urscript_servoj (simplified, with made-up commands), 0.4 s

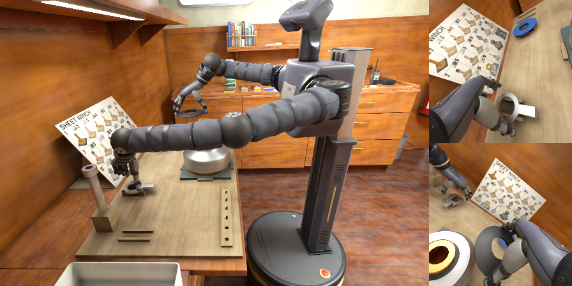R joints 97 30 -80 113 65 -94 86, 515 -49 225, -1 7 -100, 100 -8 -1, 96, tips 15 -19 119, 22 108 123, 4 109 124, -12 105 121, -28 101 104. L joints 84 24 -90 37 118 -61 -56, 723 193 66, 0 0 -100, -50 86 0, 96, tips 15 8 124, 24 -102 125, 6 -102 125, -10 -40 66, -21 -39 59. Torso joints 643. Base. Camera 454 867 510, -4 -90 -43, -100 6 -4
right: servoj([1.6933, 0.5191, -1.3962, 1.9743, 1.1276, -1.6466, 1.4985])
right: rq_move(0)
right: set_thumb([0.015, -0.019, 0.119])
right: set_index([0.022, 0.108, 0.123])
right: set_middle([0.004, 0.109, 0.124])
right: set_ring([-0.012, 0.105, 0.121])
right: set_little([-0.028, 0.101, 0.104])
left: servoj([1.4684, 0.4186, -1.5643, 0.6448, 2.0667, -1.0639, -0.9780])
left: rq_move(1)
left: set_thumb([0.015, 0.008, 0.124])
left: set_index([0.024, -0.102, 0.125])
left: set_middle([0.006, -0.102, 0.125])
left: set_ring([-0.010, -0.040, 0.066])
left: set_little([-0.021, -0.039, 0.059])
set_torso([0.643])
set_base([0.000, 0.000, 0.0000])

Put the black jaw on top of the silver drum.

right: servoj([1.8327, 0.2273, -1.4524, 1.9057, 1.2193, -1.7490, 1.7241])
right: set_thumb([0.012, -0.008, 0.122])
right: set_index([0.020, 0.100, 0.126])
right: set_middle([0.005, 0.103, 0.125])
right: set_ring([-0.011, 0.100, 0.122])
right: set_little([-0.028, 0.102, 0.104])
left: servoj([1.4712, 0.4199, -1.5652, 0.6489, 2.0658, -1.0644, -0.9741])
left: rq_move(0)
left: set_index([0.024, -0.102, 0.126])
left: set_ring([-0.010, -0.040, 0.065])
set_torso([0.641])
set_base([0.000, 0.000, -0.0002])
